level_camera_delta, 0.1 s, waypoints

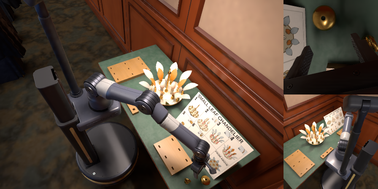R 335 1054 307, 19 96 -18, -68 0 -73, 72. Base. Camera 1096, 1 78 63, 100 -1 0

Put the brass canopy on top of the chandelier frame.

R518481477489456482500 B500500500
